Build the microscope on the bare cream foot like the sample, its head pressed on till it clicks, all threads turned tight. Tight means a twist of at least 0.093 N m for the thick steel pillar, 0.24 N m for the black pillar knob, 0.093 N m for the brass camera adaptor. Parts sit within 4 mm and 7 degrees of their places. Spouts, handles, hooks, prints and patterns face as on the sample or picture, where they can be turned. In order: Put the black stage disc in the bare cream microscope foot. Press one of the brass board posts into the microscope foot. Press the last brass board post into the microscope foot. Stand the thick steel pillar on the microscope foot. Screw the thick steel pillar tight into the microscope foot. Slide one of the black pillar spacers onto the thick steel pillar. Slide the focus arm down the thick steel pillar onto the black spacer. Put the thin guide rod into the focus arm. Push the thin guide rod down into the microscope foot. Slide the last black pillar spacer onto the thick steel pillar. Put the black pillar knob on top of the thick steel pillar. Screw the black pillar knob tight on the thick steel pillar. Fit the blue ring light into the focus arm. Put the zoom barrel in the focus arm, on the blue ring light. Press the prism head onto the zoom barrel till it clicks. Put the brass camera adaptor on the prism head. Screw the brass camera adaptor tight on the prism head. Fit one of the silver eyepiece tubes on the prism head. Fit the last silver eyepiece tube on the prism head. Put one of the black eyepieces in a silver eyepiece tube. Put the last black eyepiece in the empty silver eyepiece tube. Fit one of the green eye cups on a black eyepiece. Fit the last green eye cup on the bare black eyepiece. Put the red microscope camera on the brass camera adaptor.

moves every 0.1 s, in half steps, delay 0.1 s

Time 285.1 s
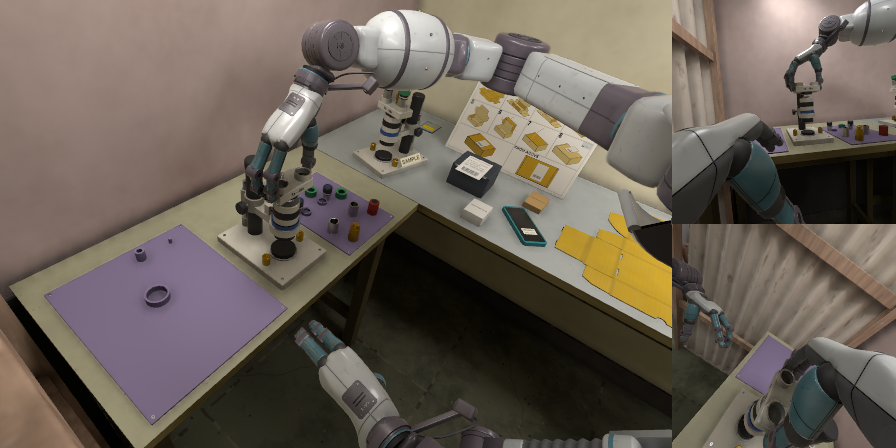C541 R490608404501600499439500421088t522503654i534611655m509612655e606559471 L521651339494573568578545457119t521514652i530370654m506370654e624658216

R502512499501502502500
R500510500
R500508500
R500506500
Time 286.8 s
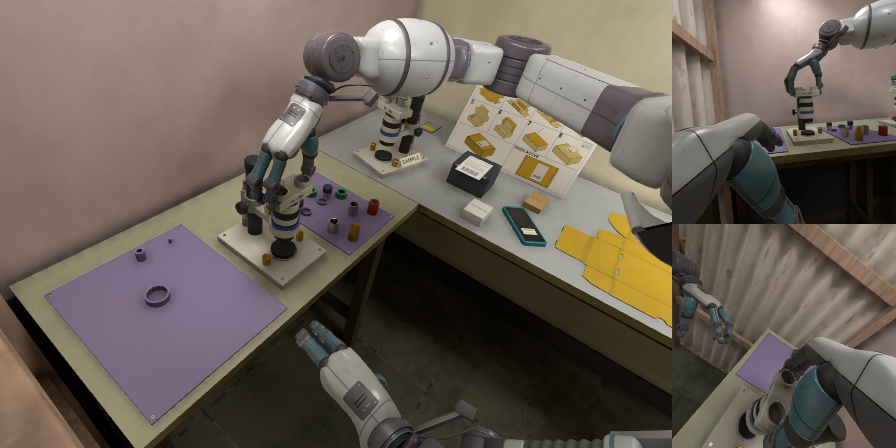C541 R490612403499600500439499421088t521502653i533611654m509611654e606560470 L522651338494573568578546457119t521514652i530370654m506370654e624658216

hold
R501530502
R501522502
R501514502
R503506501
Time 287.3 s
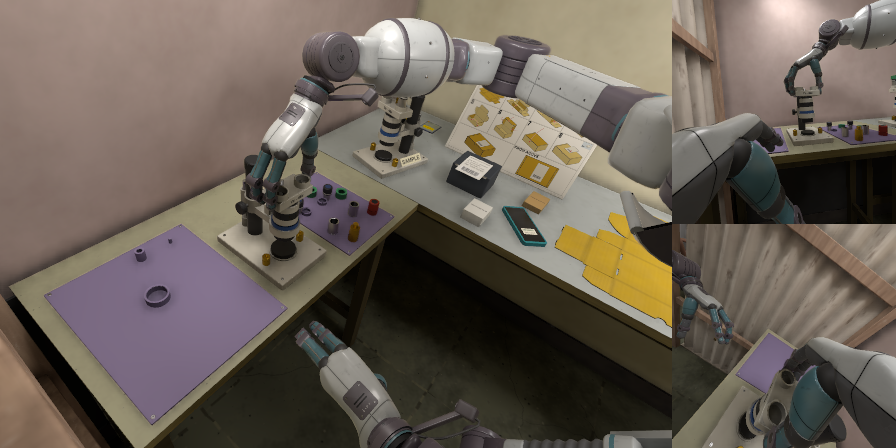C541 R490612403500600500439500421088t521502653i533611654m509611654e606560470 L521651338494573568578545457119t521514652i530370654m506370654e624658216

R503498501
R503492501
R500490500
R500490500
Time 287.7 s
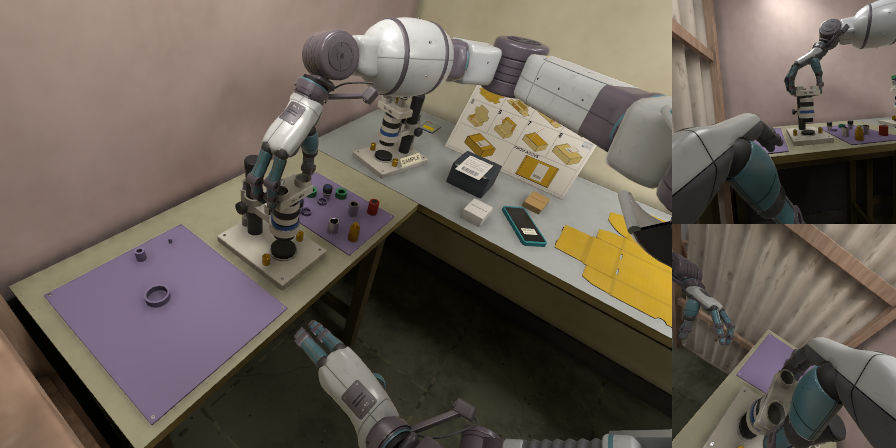C541 R490611404500600499439499421088t521502653i533611654m509611654e606560471 L521651339494573568578545457119t521514652i530370654m506370654e624658216

hold
hold
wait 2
R500502500500498500500
R500504500
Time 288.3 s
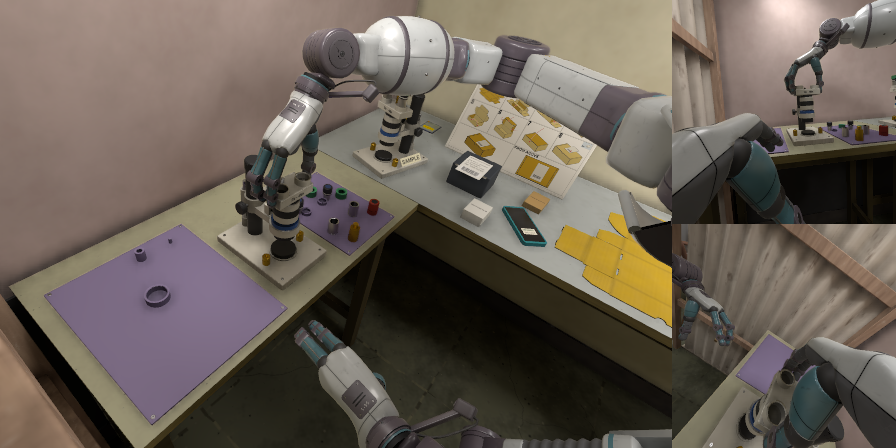C541 R490610404500600499439499421088t521502653i533611654m509611654e606560471 L521651339494573568578545457119t521514652i530370654m506370654e624658216

R499504498
hold
hold
Rt501530499i499486500m500488499
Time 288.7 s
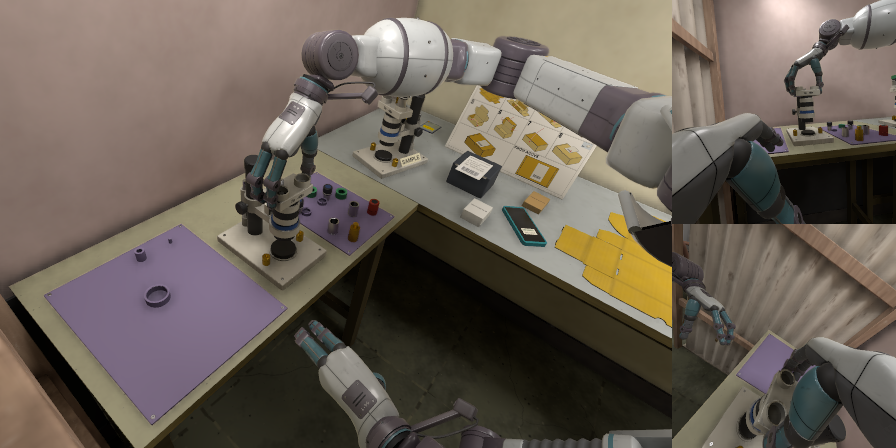C541 R490611404500600499440499420088t522502653i533611654m509611654e606561471 L521651339494573568578545457119t521514652i530370654m506370654e624658216

Rt500510501i500495501m500496500
Rt500499500i500501500m500501500
R500498500498502501500
Ri500501500m500501500
Rt501500500i500501500
R502492499t500498500i500503500m500503500
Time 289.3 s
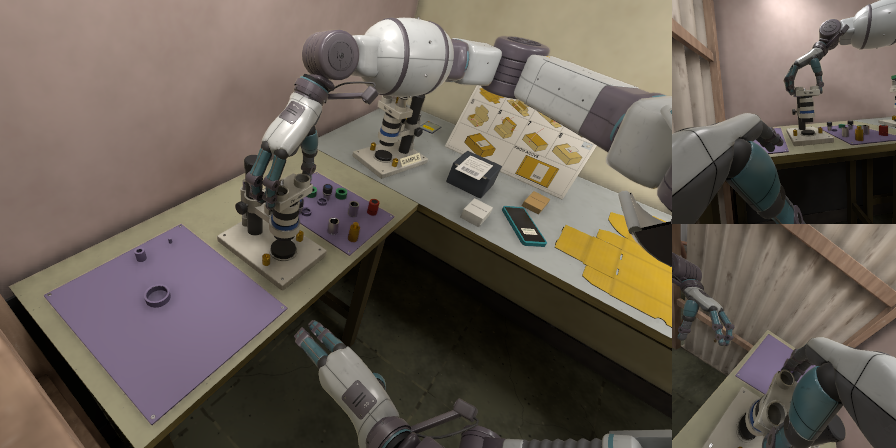C541 R490611404500600498439498421093t522499653i534613655m509613655e606561471 L521651339494573568578545457119t521514652i530370654m506370654e624658216

R500484500t500494500i500508500m500508500
R500472500t500493500i500508500m500509500e498482501
R500464500500498500500t500497500i500505500m500506500
R500460500t500501500m500501500
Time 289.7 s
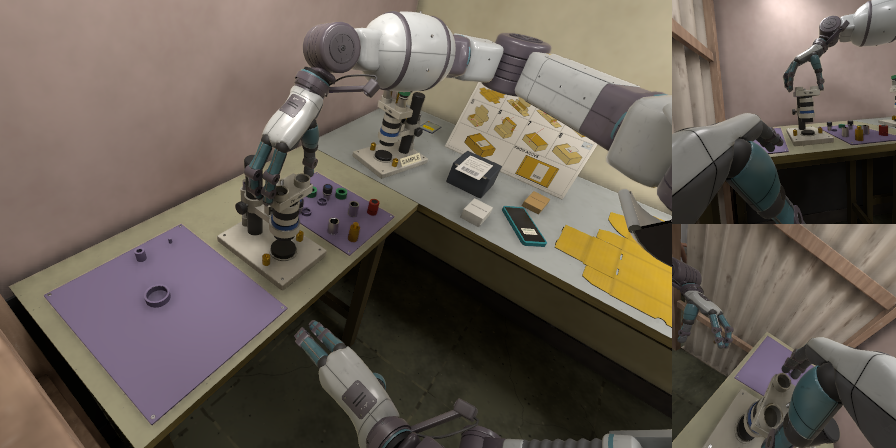C541 R490606404499600498439498421108t522493653i534621655m509621655e606558471 L521651339494573568578545457119t521514652i530370654m506370654e624658216

R500466500
R500476500
R500486500
hold
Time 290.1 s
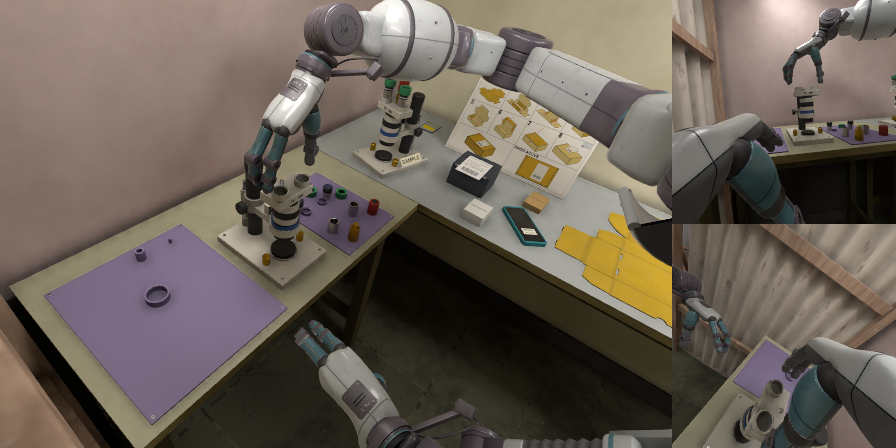C541 R490600404500600498439498420105t522495653i534621655m509621655e606556471 L521651339494573568578545457119t521514652i530370654m506370654e624658216

R500498500500498500500
hold
hold
R505490502t500502500i500498500m500499500
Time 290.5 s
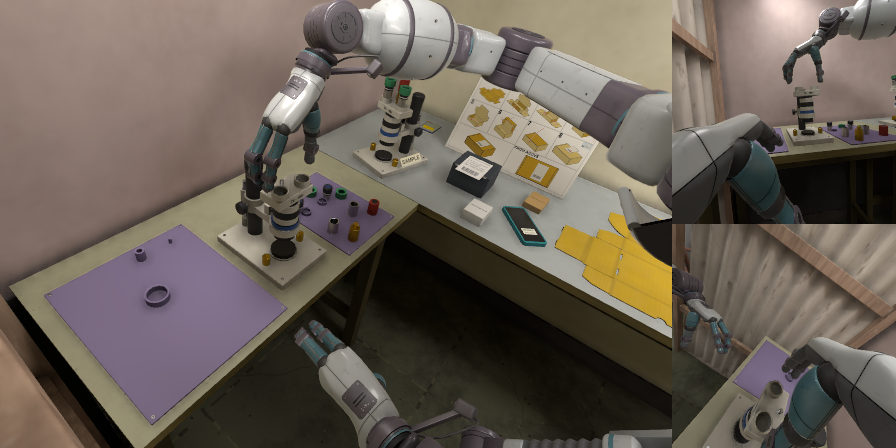C541 R490600404500600498440498420105t522495653i534621655m509621655e606556471 L521651339494573568578545457119t521514652i530370654m506370654e624658216

R511478507500502500500t500506500i500495500m500495500
R529472515500504500500t500509500i500492500m500492500
R547478524502504499500t499511500i500490500m500489500
R568486536502506499500t499511500i500489500m500489500e575486514
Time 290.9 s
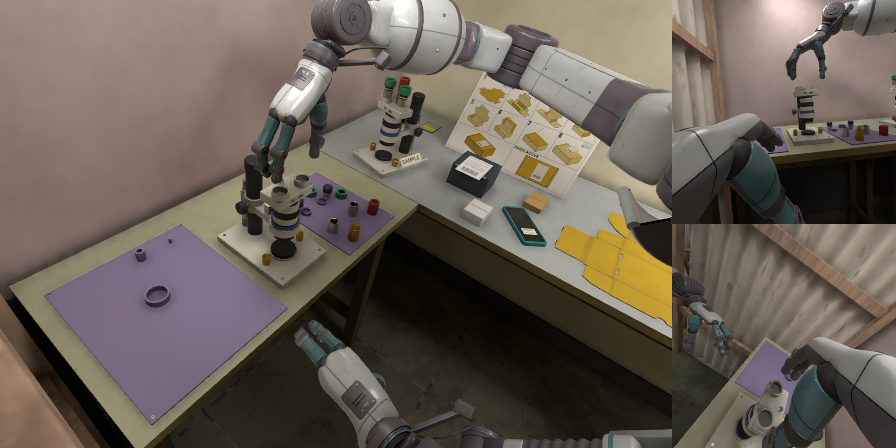C541 R495595406500600499439499421088t522504653i534613655m509613655e612555472 L521651338495573568578545457119t521514652i530370654m506370654e624658216

R582496541499510498500t500511500i500489500m500489500e594488514
R591504547499512498500t500511500i500489500m500489500e608492511
R591514549499512498500t500510500i500489500m500489500e615496506
R586528546502514499500t500510500i500489500m500489500e610496500
